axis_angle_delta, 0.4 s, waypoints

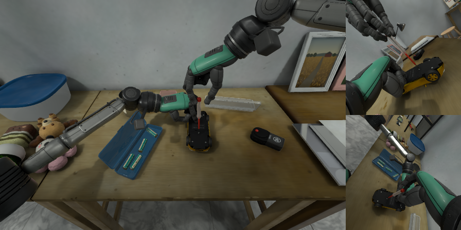R 554 -37 177, 0 -1 -100, 19 98 -1, 15, tips 15 32 125, 24 62 126, 6 62 126, -10 40 66, -21 39 59. L 605 -30 50, 11 -58 -81, -12 80 -59, 0, tips 21 -44 80, 17 -50 125, 6 -44 75, -10 -40 66, -22 -38 60. Base. Head 5 25. Camera 223 7 415, 74 7 -67, 8 -100 -2

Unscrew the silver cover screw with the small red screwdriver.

right position: 0.3 -0.1 0.0; rotation: 0.01 -0.01 -1.00 40.9; gripper: 1.6; thumb: -0.1 0.0 0.0; index: 0.0 0.0 0.0; middle: 0.0 0.0 0.0; ring: 0.0 0.0 0.0; little: 0.0 0.0 0.0
left position: 0.0 0.0 -0.2; rotation: 0.93 0.33 -0.18 0.4; thumb: 0.0 0.0 0.0; index: -0.1 -0.3 0.0; middle: 0.0 0.0 0.0; ring: 0.0 0.0 0.1; little: 0.0 0.0 0.0
base: 0.0 0.0 0.0
head: -0.2 0.0
